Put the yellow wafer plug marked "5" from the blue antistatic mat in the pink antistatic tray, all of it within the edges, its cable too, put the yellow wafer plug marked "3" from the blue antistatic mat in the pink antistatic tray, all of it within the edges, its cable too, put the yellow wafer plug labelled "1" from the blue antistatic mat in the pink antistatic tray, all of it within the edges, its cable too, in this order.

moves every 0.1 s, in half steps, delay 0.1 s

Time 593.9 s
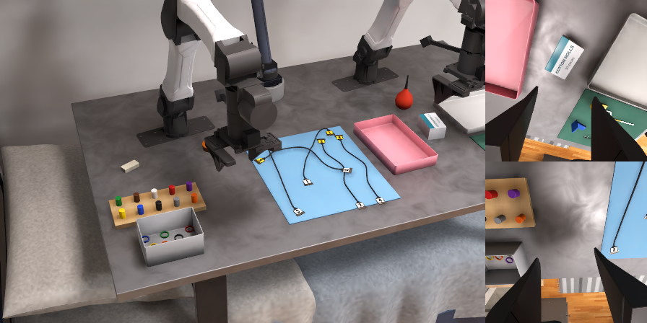C536 R495705521499600502589500545075 L627706590498600503589500545075

hold
L492502500498498499500
L478502496495494496491
L456504493493488496500
L431502486495482496492
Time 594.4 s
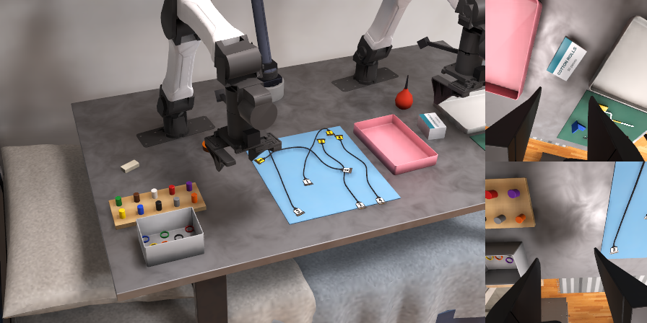C536 R495705521499600502589500545075 L623707589499600501587500549066

L409504482499476498500
L394506479499472498492
L385508481500470500500
L380508482500468500492
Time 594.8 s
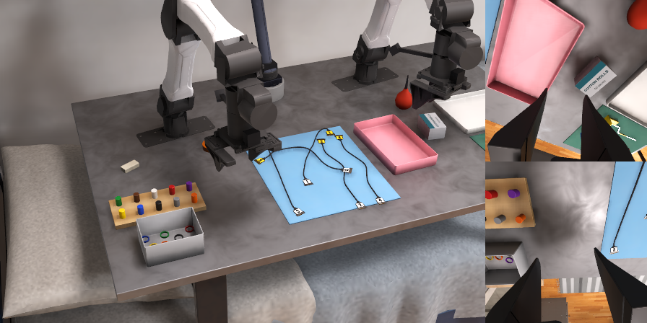C536 R495705521499600502589500545075 L604708585500600500578500563050

L380506482500468500500
L377506485501468498492
L379506485501470498500
L378506481501470498493
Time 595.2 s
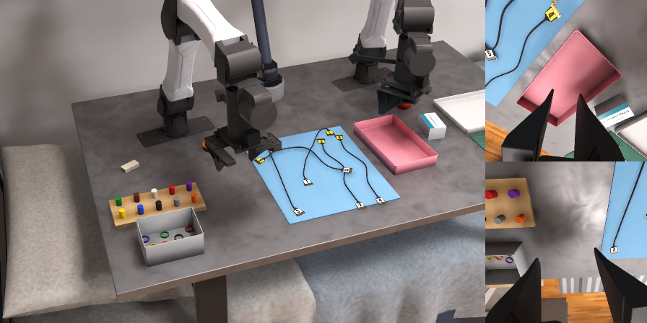C536 R495705521499600502589500545075 L581709581500600500564500577034

L380510477500468500500
L378512477500468500496
L387520481501470498500
L393532481501474498500
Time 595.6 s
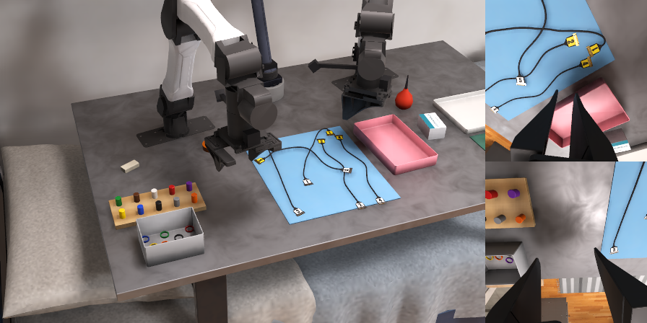C536 R495705521499600502589500545075 L559711577500600500547500588023

L405546483500478500500
L419558486500482500500
L438552490500486500500
L460540494501490498500
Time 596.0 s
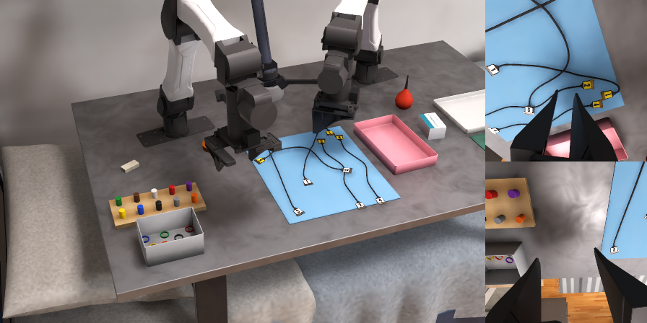C536 R495705521499600502589500545075 L543720574499600500535501594023

L478526498
hold
hold
hold
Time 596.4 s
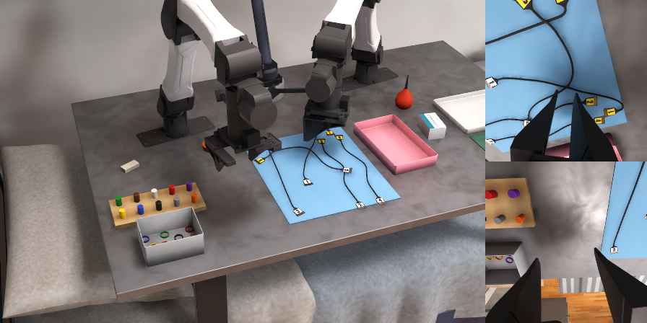C536 R495705521499600502589500545075 L541723573500600500533500594023

L496520507500496500500
L494534513500494500500
L495542517501494498500
L495536511500496500500
L494526505
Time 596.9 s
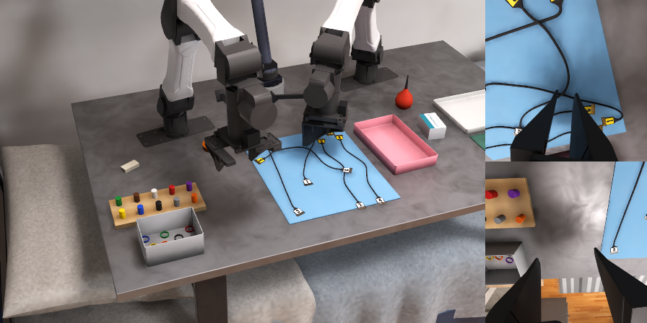C536 R495705521499600502589500545075 L540729576500600501530499595023

L498520501
L498518501
L499518502
L499520502
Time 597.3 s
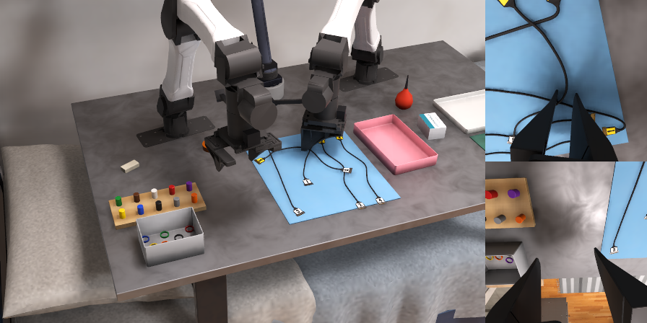C536 R495705521499600502589500545075 L539731575499600500530500595023

hold
hold
L499520502501498498489
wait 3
L497520497498500499494
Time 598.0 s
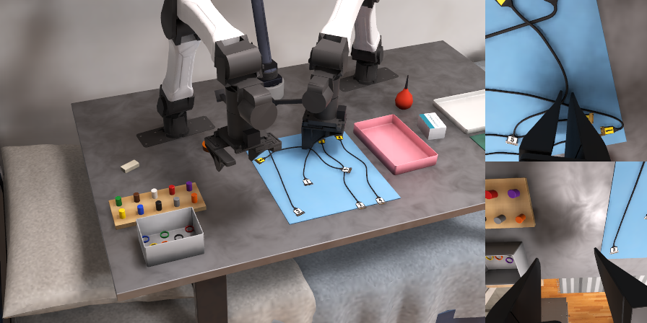C536 R495705521499600502589500545075 L540731576500600501529499596012

hold
L496520493498498501497
hold
L495520490496500501506
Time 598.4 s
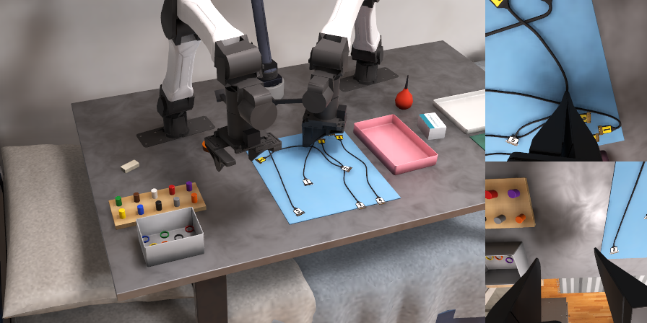C536 R495705521499600502589500545075 L540731577500600502530499596000

hold
L493520494498500499500
L498520499
hold
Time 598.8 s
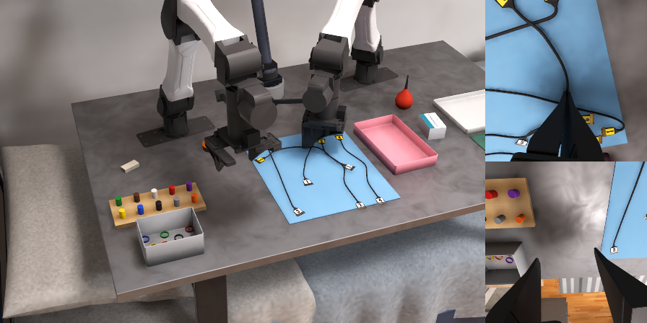C536 R495705521499600502589500545075 L540732576499600499530501595003

hold
hold
hold
hold
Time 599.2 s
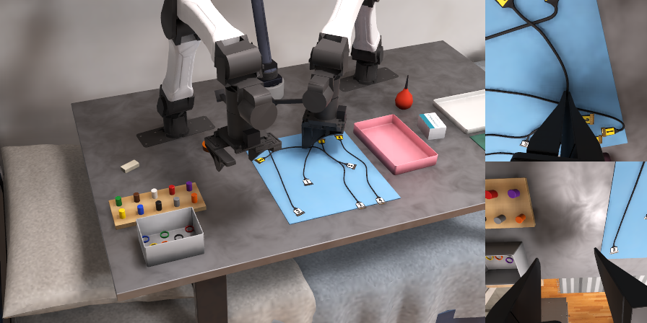C536 R495705521499600502589500545075 L539732576499600499530501595003

hold
L498508499
L498496499
L501472502500498500500
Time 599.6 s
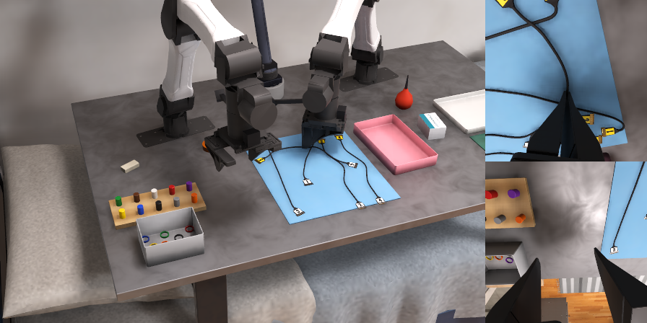C536 R495705521499600502589500545075 L539731576499600500530501595003

L503446503498498501500
L506416500493500502500
L512392495489500503500
L518380495488500505500
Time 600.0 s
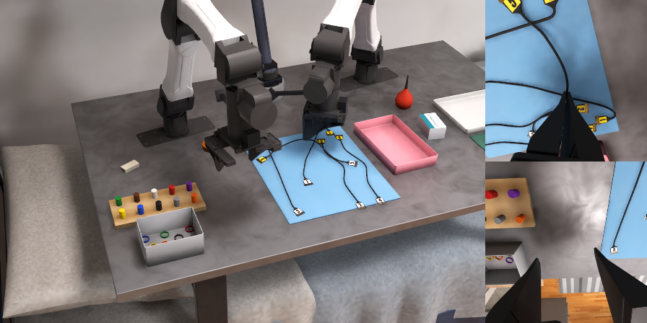C536 R495705521499600502589500545075 L541721576499600499529501596003

L524382497488500507500
L530392498488504505500
L534402499489508503500
L539416501489518503500
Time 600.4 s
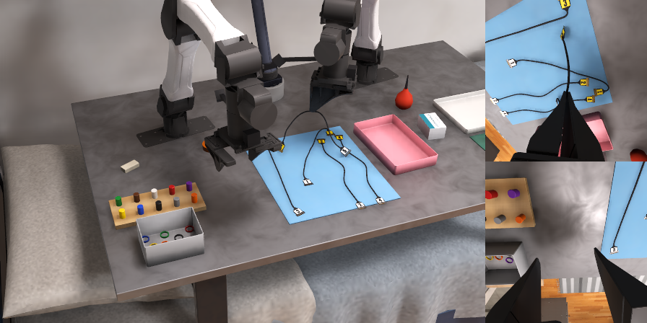C536 R495705521499600502589500545075 L545701576496600491530510595003

L550432500487526500500
L560448501486532498500
L565460500487536496500
L572472502489538495500
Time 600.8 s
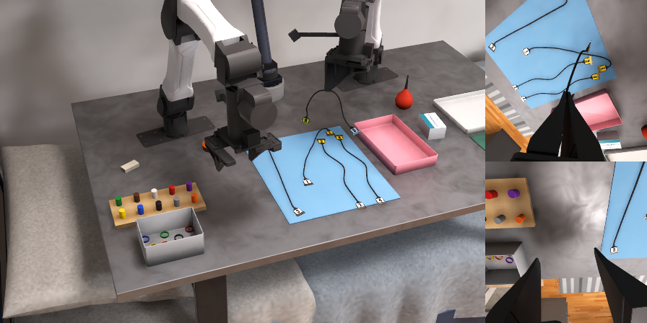C536 R495705521499600502589500545075 L555690576494599484546516587003

L579480500490540491500
L586486498493540490500
L592492498493540488500
L594496498495540488500
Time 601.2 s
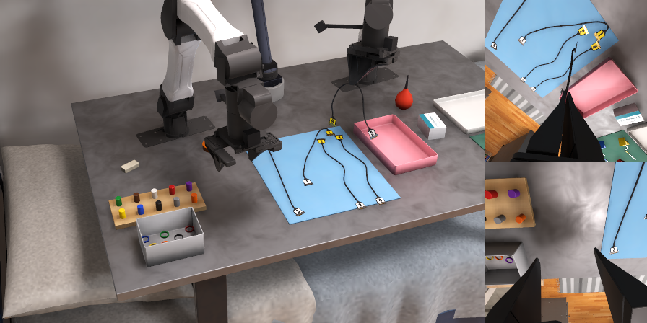C536 R495705521499600502589500545075 L570687576496598481568517571003

L590500499495538488500
L582500499495534488500
L571498500497530489500
L560496501498522491500
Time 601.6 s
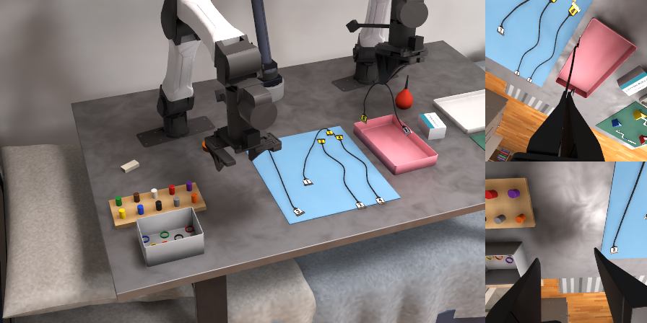C536 R495705521499600502589500545075 L586688576499598480584512553003

L552496499498516493500
L540500497497510495500
L528502498499506498500
L513502498501504498500
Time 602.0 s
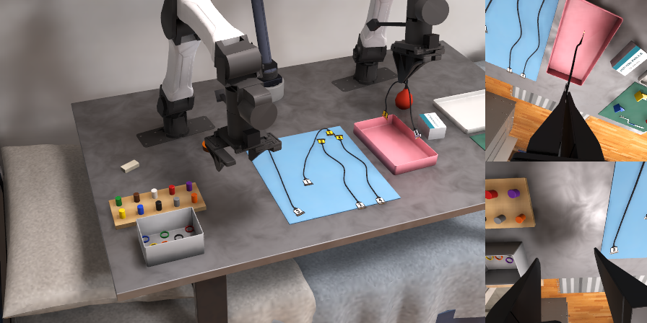C536 R495705521499600502589500545075 L595687576501598478589509544003

hold
hold
hold
hold
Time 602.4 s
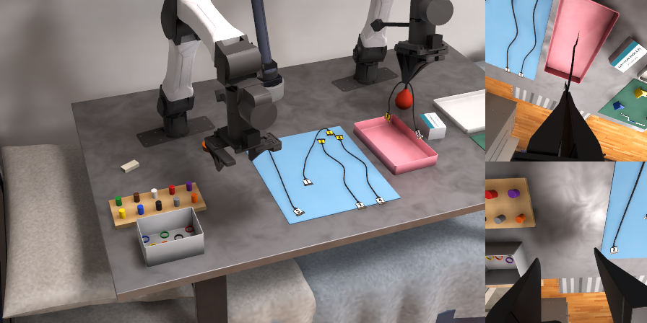C536 R495705521499600502589500545075 L596687576502598479590508543003

hold
hold
L502512501504500501500
L501526502510500501500
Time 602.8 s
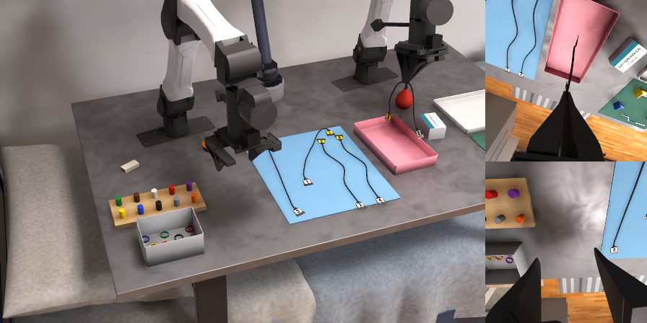C536 R495705521499600502589500545075 L596687576502598479590508543003

L501548504518500501500
L501562504523502500500
L500566508523508500500
L499560510519516499500
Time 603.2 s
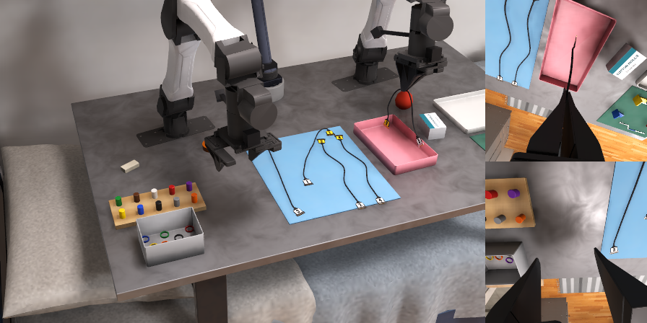C536 R495705521499600502589500545075 L596696577501599490590504543003

L498552514513526500500
L495546517509536498500
L496544520507540498500
L497540518504542499500
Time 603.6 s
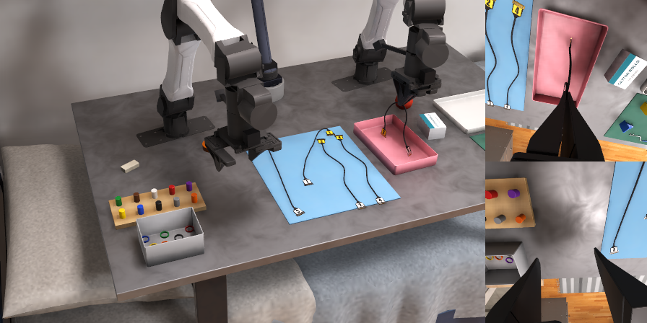C536 R495705521499600502589500545075 L595705580500600498596500526003

L499534512502542501500
L500528506500542500500
L499526502500542500500
L499528502500542500500
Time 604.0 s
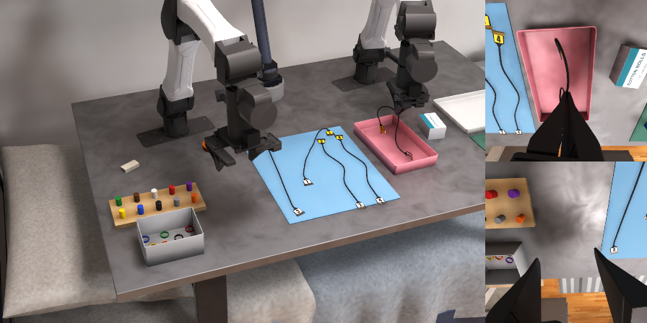C536 R495705521499600502589500545075 L595712582500600500600500499003

L499530502498540499500
L498534501500542500500
L498532499500542500500
L501530498498542499500
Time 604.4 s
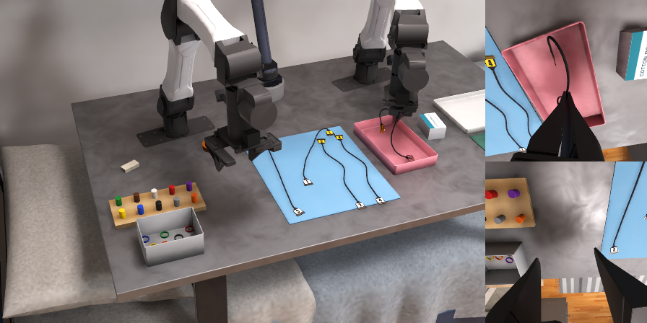C536 R495705521499600502589500545075 L595718582500600500596500473003

L501534496500542500500
L499534496500542500500
L500532492500542500500
L502534494500540500506
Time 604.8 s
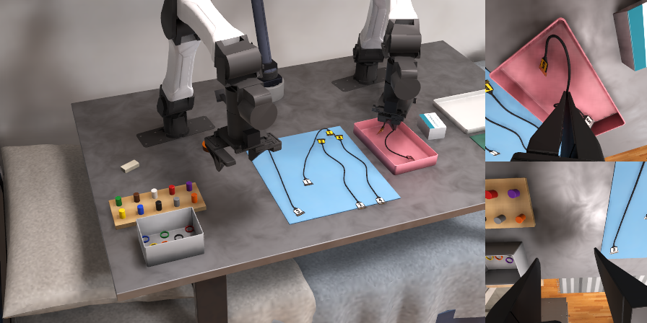C536 R495705521499600502589500545075 L595724581500600500585500448003

L501532496500532500500
L501526498501520498520
L500516500502502499500
L499510502502488501509
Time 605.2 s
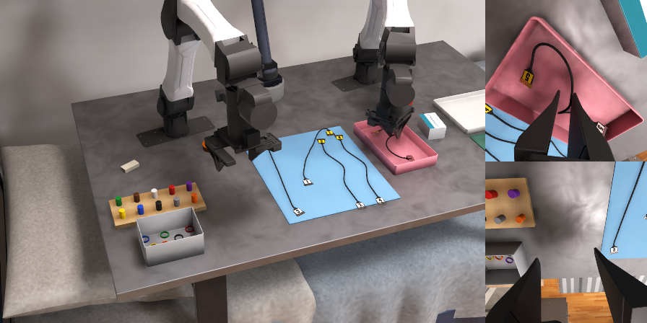C536 R495705521499600502589500545075 L596728580500600499575499434027

L498506501500486500500
L498504499500488500500
L498504499500492500500
hold
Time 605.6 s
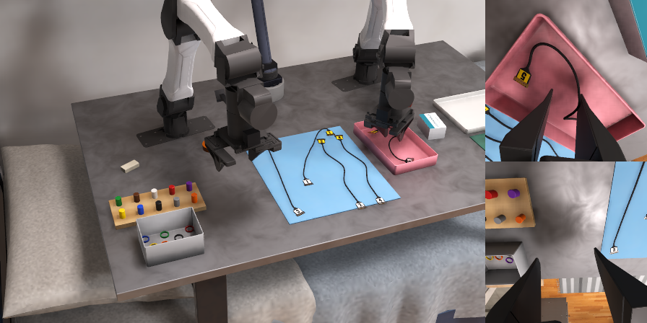C536 R495705521499600502589500545075 L595729580500600500580500440036

hold
hold
hold
hold
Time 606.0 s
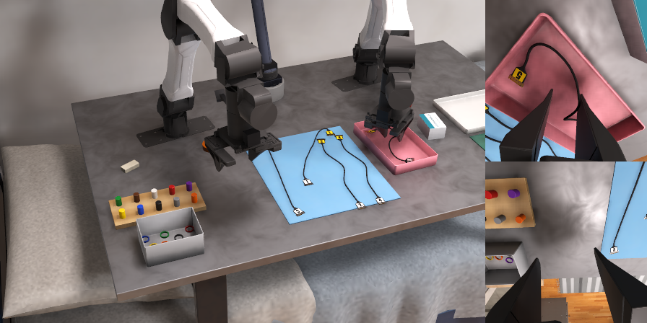C536 R495705521499600502589500545075 L595729580500600500580500441036

hold
L502488501
L501470498500498500500
L493446494498496499500
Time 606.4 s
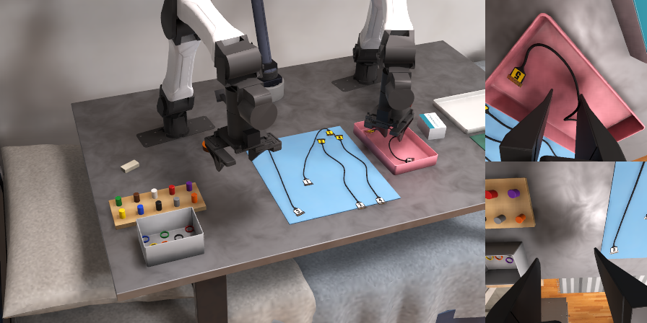C536 R495705521499600502589500545075 L595728581500600500581500441036

L483428489496492499497
L461430478490486497500
L436446469486480498500
L412470460482474497500
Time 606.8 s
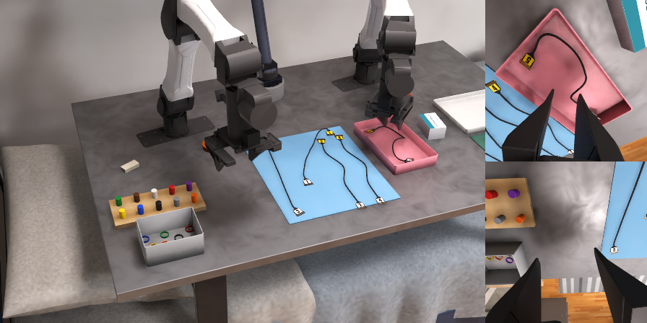C536 R495705521499600502589500545075 L591717578501600497584497446033

L399488454480468498496
L392498449481466501500
L392498448480466503497
L392498448479466506500
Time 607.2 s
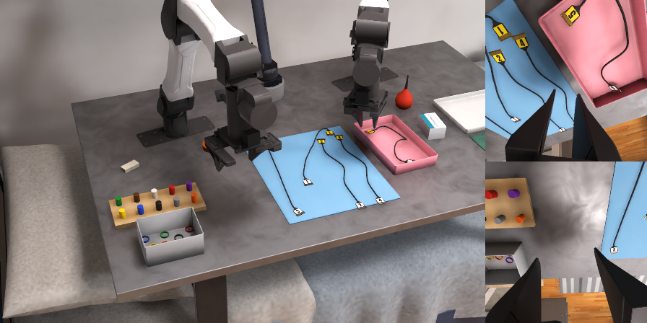C536 R495705521499600502589500545075 L572714569503599485593492465026

L390500449479466508500
L386500448480466511500
L383502445482468511496
L386508448482470511500
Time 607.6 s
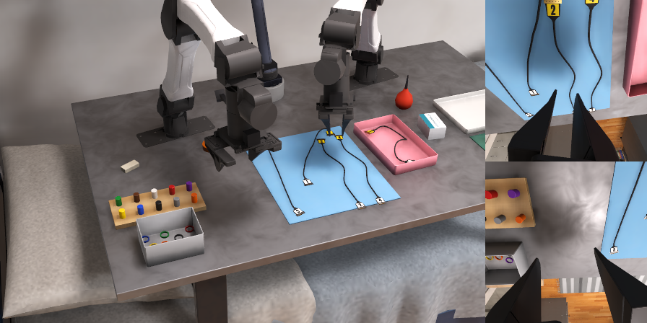C536 R495705521499600502589500545075 L551714558502596472599494488022

L391518451483472509500
L402532459483476508500
L415542463484480504500
L437540473489484501500
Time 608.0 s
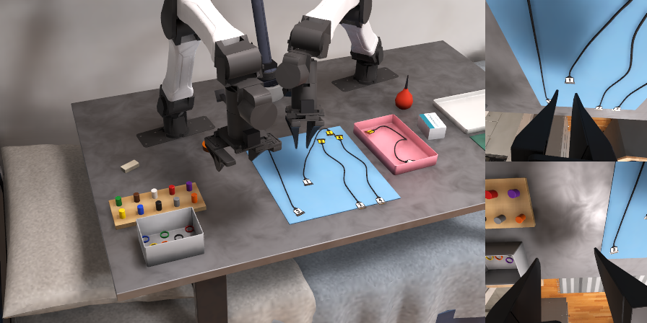C536 R495705521499600502589500545075 L532717549502592462600500506022

L456530479491490502500
L475518486
hold
L495504496
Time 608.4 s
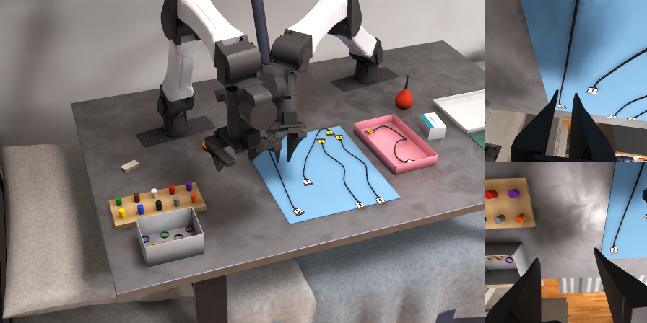C536 R495705521499600502589500545075 L525722546504591458599501511022

hold
L497506497
L498518493501498498500
L498530487
L496540486
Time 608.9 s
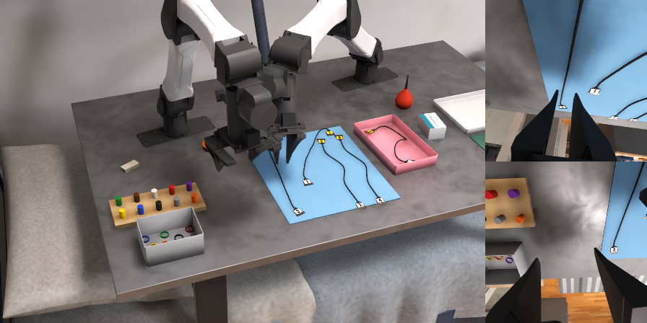C536 R495705521499600502589500545075 L525723545505591458599501512022

L498542487
L503538490
L506534495
L507534498
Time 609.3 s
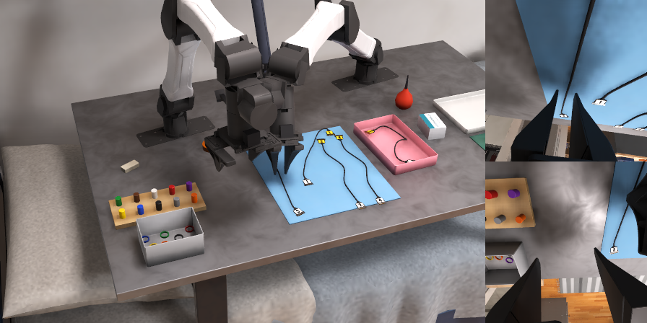C536 R495705521499600502589500545075 L524729543504590457599501512022

L506530500
L506534500
L506540500
L506542500
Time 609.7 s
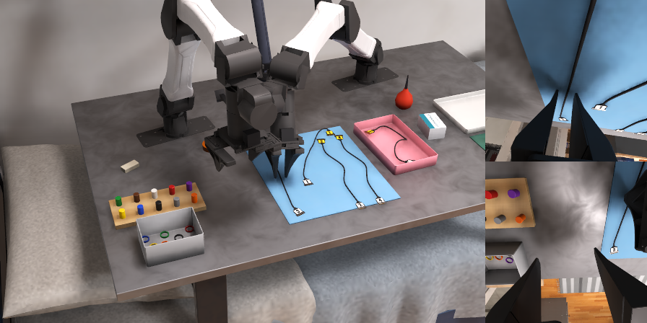C536 R495705521499600502589500545075 L524731543504590457599502512022

hold
hold
L506540500503500497487
hold
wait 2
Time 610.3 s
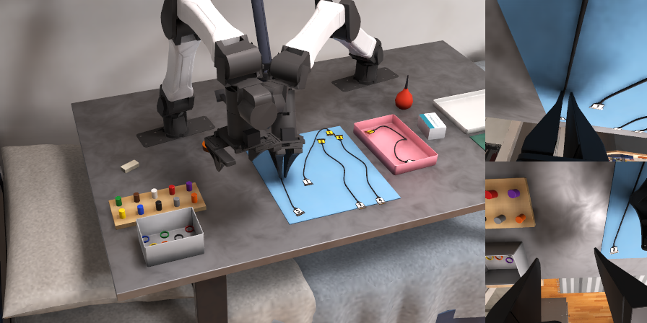C536 R495705521499600502589500545075 L525731543505590456599500512009

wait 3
L499540498504500501503
L499540498504500501503
L500540500504498499494
hold
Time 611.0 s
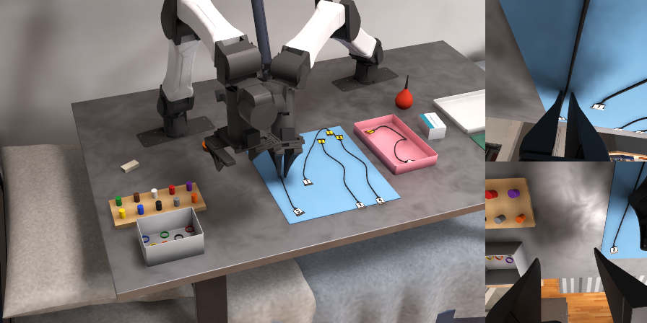C536 R495705521499600502589500545075 L526731543506590456599499512003

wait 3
L495532496
L497520497503500503500
L498496499
L502468501499500504500
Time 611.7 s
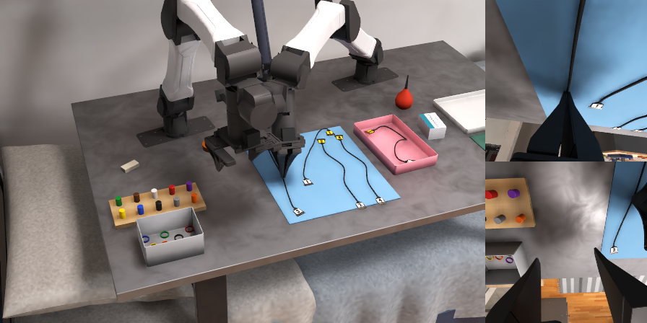C536 R495705521499600502589500545075 L526731543505590457599500512002

L506436502494500505500
L512408503490500505500
L516384503487500509500
L520374504485500510500
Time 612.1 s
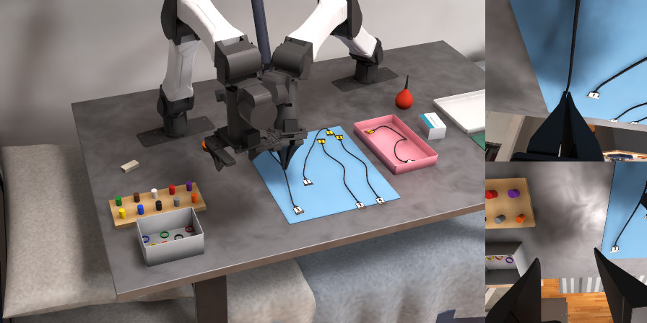C536 R495705521499600502589500545075 L527720544504589455599501512002

L531376507485498508500
L542388512488498507500
L560404524495494503500
L573422534501492498500
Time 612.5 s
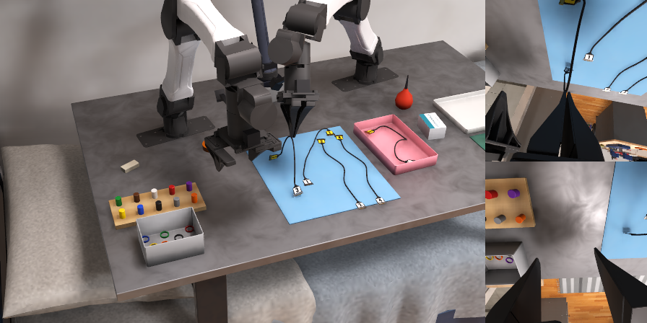C536 R495705521499600502589500545075 L534699546500585447599508513002

L590444543507490496500
L601458546510490495500
L609472549510488495500
L611484549508488494500
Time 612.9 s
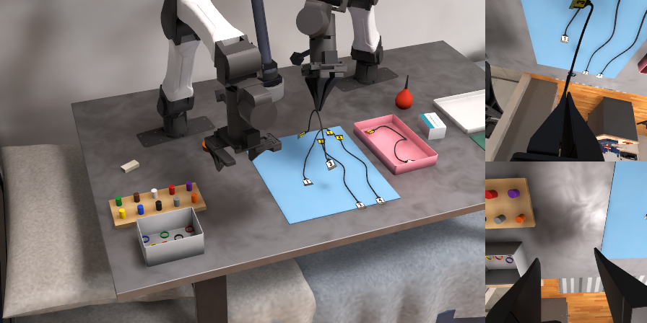C536 R495705521499600502589500545075 L550689553506587451598504520002

L611494554507490496500
L611500554507492498500
L612502552506492500500
L607502546506490500500
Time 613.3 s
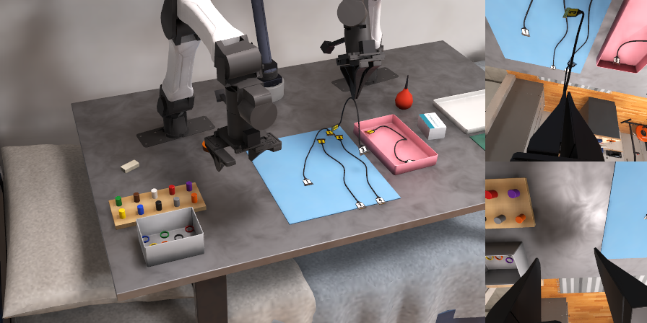C536 R495705521499600502589500545075 L572689563512589456596501527002

L594500542504492501500
L581498536504494501500
L564496529502496501500
L552496522
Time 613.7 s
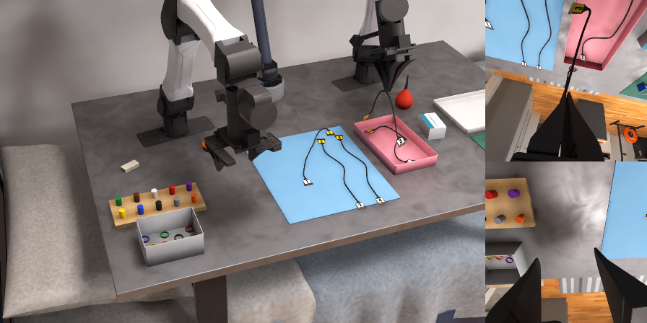C536 R495705521499600502589500545075 L589689570514590460595500532002

L535498516500498500500
L524498509
hold
L506498502
